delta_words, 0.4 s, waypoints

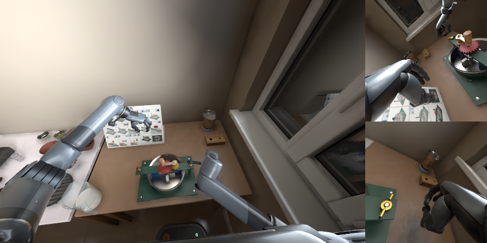R 137 663 311, 0 100 1, 39 0 92, 5, tips 16 30 107, 25 58 109, 6 45 63, -14 42 57. L -238 557 472, 2 100 1, -98 2 -20, 33, tips 17 -22 124, 26 -72 125, 6 -72 125, -13 -40 67. Base. Head -4 46. Camera 799, 0 72 70, 100 0 0

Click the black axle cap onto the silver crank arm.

R left 111 up 59 near 31 ccw 27 close 5t502509497i499490494m500500500r500499500 L right 0 open 1t500500500i500500500m500500500r500500500 B500500500
